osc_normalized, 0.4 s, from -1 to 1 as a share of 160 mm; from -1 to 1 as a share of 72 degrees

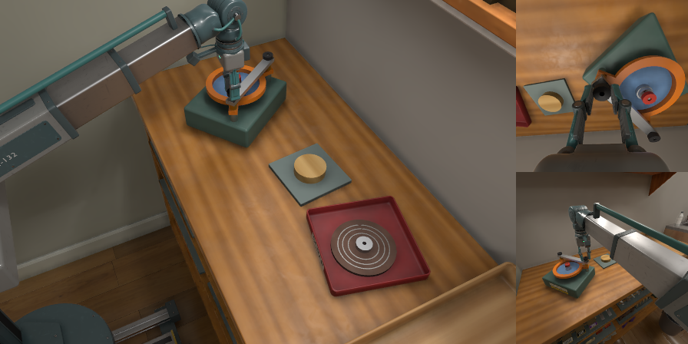R 763 106 179, 0 0 -100, 7 100 0, 29. Base. Camera 419 -774 916, 28 60 -75, 90 -44 -1

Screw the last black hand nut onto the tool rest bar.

[0.001, 0.000, -0.021, 0.000, 0.000, 0.000, 1.00, 0.000, 0.000, 0.000]
